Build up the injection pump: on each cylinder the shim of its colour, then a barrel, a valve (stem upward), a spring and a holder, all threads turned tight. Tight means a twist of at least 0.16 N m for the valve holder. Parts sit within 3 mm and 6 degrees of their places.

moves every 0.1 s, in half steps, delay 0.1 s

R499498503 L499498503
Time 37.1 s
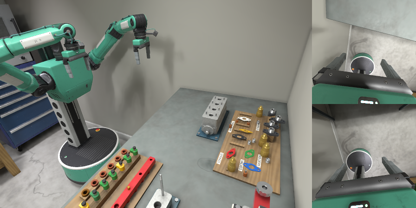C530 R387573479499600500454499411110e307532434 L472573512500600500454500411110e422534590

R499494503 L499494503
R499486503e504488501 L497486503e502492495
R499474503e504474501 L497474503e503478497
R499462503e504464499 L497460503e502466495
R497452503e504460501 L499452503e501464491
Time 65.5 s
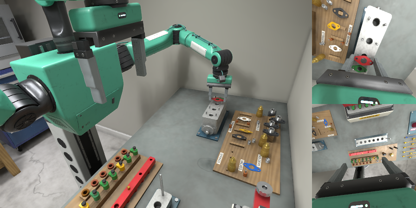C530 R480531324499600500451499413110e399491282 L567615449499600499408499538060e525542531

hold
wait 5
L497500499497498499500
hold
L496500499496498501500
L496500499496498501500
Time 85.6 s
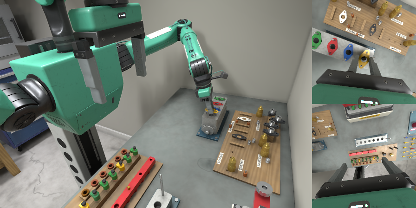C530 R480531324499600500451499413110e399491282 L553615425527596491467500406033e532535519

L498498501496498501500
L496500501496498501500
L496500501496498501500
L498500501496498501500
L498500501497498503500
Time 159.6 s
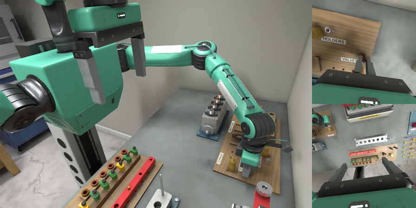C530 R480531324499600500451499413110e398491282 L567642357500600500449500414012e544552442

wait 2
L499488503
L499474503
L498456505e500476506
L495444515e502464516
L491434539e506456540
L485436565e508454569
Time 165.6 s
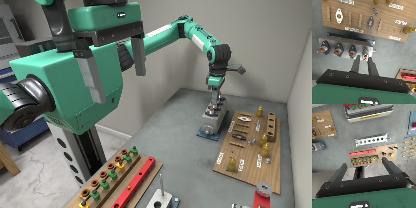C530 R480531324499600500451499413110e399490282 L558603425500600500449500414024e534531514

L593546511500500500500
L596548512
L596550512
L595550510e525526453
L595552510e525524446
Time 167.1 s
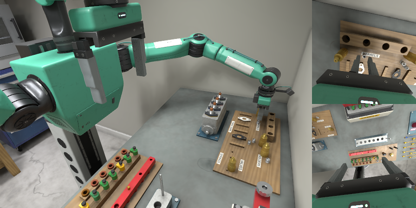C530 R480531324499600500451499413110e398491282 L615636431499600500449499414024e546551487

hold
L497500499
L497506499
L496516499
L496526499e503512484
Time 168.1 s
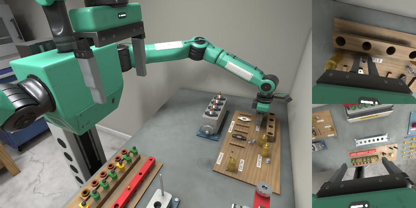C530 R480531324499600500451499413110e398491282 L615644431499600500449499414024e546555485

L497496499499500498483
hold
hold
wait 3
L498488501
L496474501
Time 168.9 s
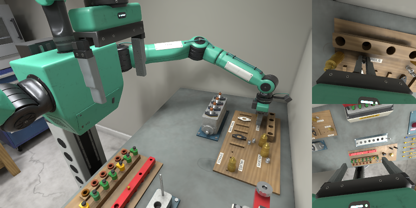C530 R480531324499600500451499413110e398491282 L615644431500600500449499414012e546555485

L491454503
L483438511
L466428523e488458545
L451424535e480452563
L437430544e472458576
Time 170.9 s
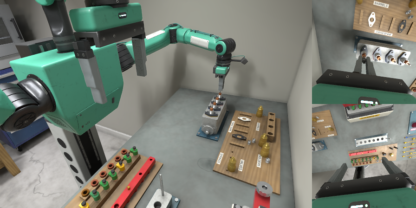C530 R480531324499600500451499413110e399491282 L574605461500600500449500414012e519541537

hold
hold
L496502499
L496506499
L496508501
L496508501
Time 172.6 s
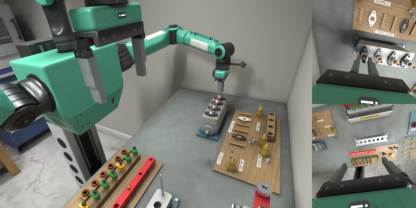C530 R480531324499600500451499413110e399491282 L574610461500600499449500414024e519543537

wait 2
L496488499
L496476499
L497462499
L500454494500498500500
L504460477500496500500
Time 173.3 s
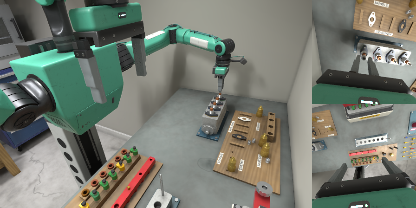C530 R480531324499600500451499413110e399491282 L574605461500600499449500414024e519542537

L511478460500494500500e529472462
L518506438500490500500
L523526423500488500500
L526540418502486499500
L527544416500486500500
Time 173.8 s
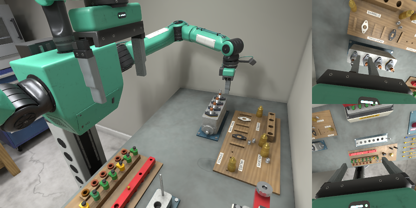C530 R480531324499600500451499413110e399491282 L579605447500600500457500410024e527537527

L527548416500486500500
L527548416499486498500e548502408
L527546416499486498500e543508408
L527546416499488498500e539516407
L525548416500488500500e534520405
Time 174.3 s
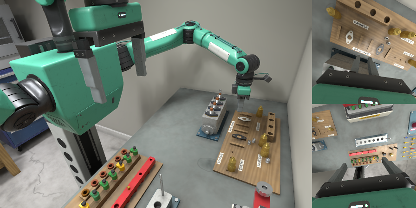C530 R480531324499600500451499413110e399490282 L587618424499600500469500405024e540537504

L527548416500486500500e528524402
L526546420499486498500e524530406
L523544428499488498500e517532413
L516536445499492498500
L512530462499494498500
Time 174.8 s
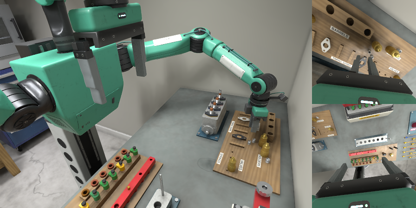C530 R480531324499600500451499413110e399491282 L594631403499600501480501402024e547543480

L507520483
L501514496
L499506503
hold
hold
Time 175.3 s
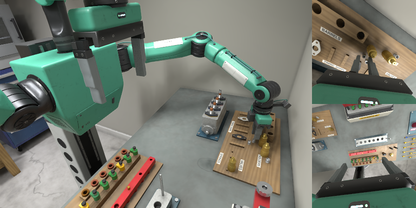C530 R480531324499600500451499413110e398491282 L595636399500600500482500402024e547547473

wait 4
L498506501
L497516499
L497526499
L498532501498500501500
L498526501
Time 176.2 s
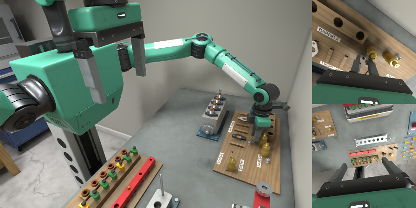C530 R480531324499600500451499413110e398491282 L595639399500600500482500402024e548549473

L498516501
L497504499
hold
L498498501500500500483
hold
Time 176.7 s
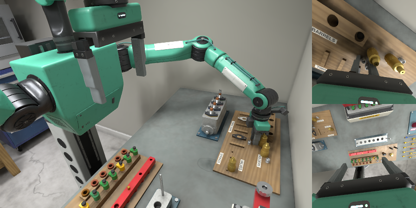C530 R480531324499600500451499413110e398491282 L595644399499600500482499402024e548552472

hold
hold
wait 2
L498486501e501492491
L496472501
L495454504
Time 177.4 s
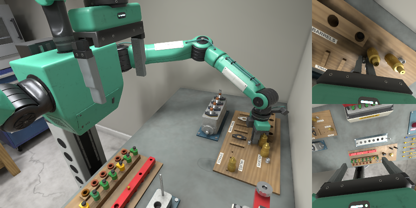C530 R480531324499600500451499413110e398490282 L595643399499600500482500402012e548551472

L490444514500502500500
L480430533500506500500
L467426555500510500500e488454566
L456430573501514502500
L452440583501516502500
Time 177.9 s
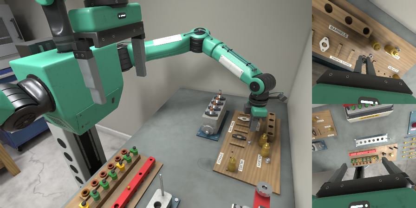C530 R480531324499600500451499413110e398490282 L591628406500600499478499402012e546542483

L451448588501518502500
L449450589501518502500e465482596
L447450587501518502500e459486593
L448450587500518500500e454490591
L448452587501518502500
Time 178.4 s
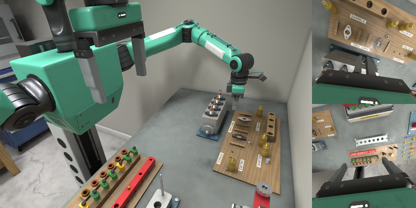C530 R480531324499600500451499413110e399490282 L579613428499600499463499407012e537536510

L452456583501516502500
L459466568503514501500
L470478551503510501500
L483494530
L491508512500502500500
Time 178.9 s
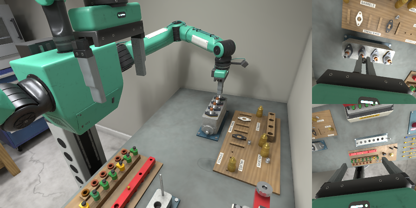C530 R480531324499600500451499413110e399491282 L568604448499600500450499413012e525538530

L496510501
hold
hold
hold
hold
hold
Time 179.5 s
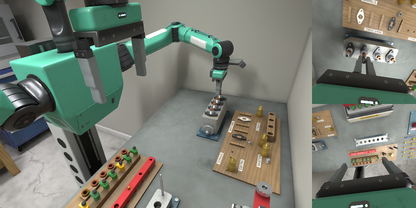C530 R480531324499600500451499413110e399491282 L567605449499600500450499414012e524539531

hold
L497500499
L497504499
L497508499
L497508499
L497508499
L497510499
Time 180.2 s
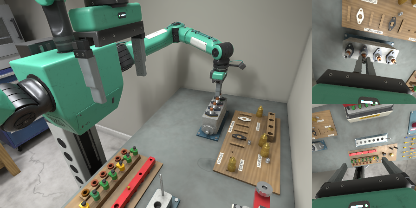C530 R480531324499600500451499413110e399491282 L567607449499600500450499414012e524539531

L498510501
L498508501
L498506501
hold
hold
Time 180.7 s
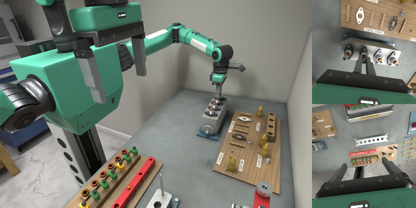C530 R480531324499600500451499413110e399491282 L567610449499600500450499414012e524540531

hold
L496496499498500501512
hold
hold
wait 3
L498488501
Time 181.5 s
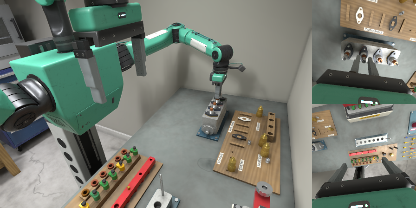C530 R480531324499600500451499413110e399491282 L567610449499600499450498414024e524540531

L497476499e501486496
L499460496
L500452494500502500500
L507464478500504500500
L515488458500508500500
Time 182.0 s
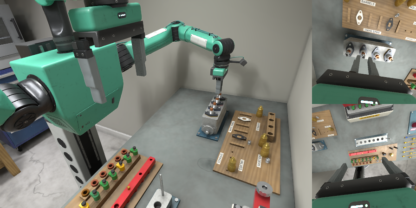C530 R480531324499600500451499413110e399491282 L568602448499600499449498414024e524538531

L522516439500512500500
L530536425502514499500
L532548418501516497500e552494413
L532552418499516498500e548500410
L530554419499516498500e544510410
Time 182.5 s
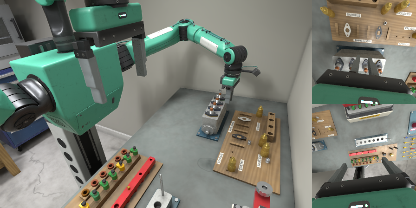C530 R480531324499600500451499413110e399491282 L575609430499600500439499421024e534535515

L533556420499516498500e541518407
L532556418499516498500e537524404
L533556420499516498500e533530403
L532556423499514498500e527532403
L529552428499514498500
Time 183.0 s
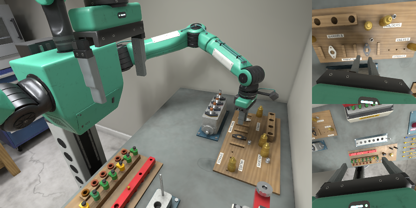C530 R480531324499600500451499413110e399490282 L584625408499600500428499431024e544539490

L522542443499512498500
L515534460499508498500
L508524482
L502516495
L501506502
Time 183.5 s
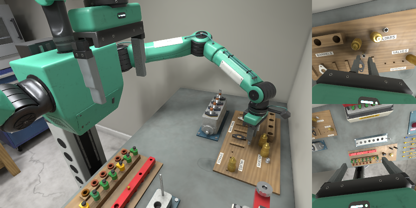C530 R480531324499600500451499413110e398491282 L589635396499600500423499436024e547547474

hold
hold
hold
L498506501
L498516501
L499528503
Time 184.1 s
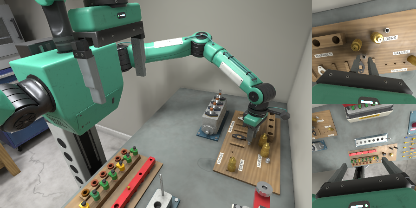C530 R480531324499600500451499413110e398491282 L589637396500600500423500436024e547548474

L499532503
L498526501
L498516501
L498506501
hold
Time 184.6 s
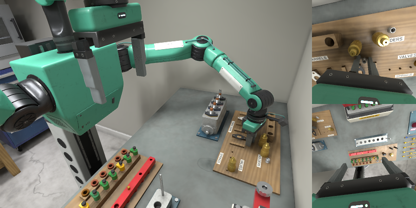C530 R480531324499600500451499413110e398491282 L589644397499600500423500436024e548552473

hold
L498498501500500500483
hold
hold
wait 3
L498486501
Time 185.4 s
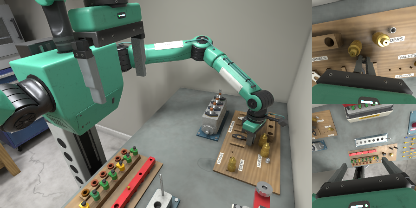C530 R480531324499600500451499413110e398491282 L589644397499600500423499436012e548552473

L496474501e499484498
L492460507
L486454516500496500500
L474442535500492500500
L461436552500488500500
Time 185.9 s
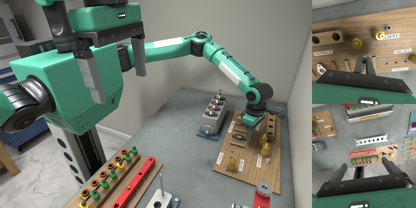C530 R480531324499600500451499413110e398491282 L587635399500600500425500434012e547547476

L453432564500484500500e483458576
L448432568501482502500e477458578
L447432570501482502500e472464582
L447434570501484502500e469476584
L447434570501484502500e464478583
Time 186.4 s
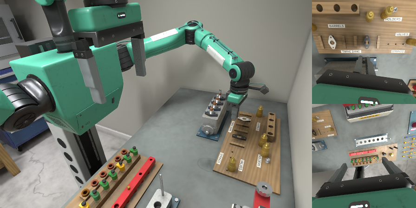C530 R480531324499600500451499413110e398491282 L575618416500600500435500424012e542536497

L447434570501482502500e462484578
L449440570501482502500e460490576
L453450564500484500500e461496567
L463474550502488499500
L472496534503492501500
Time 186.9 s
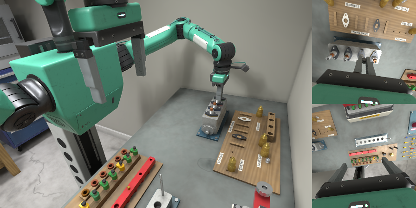C530 R480531324499600500451499413110e399491282 L562603434500600499447499415012e531533520

L485510518
L494514506
L498510501
hold
hold
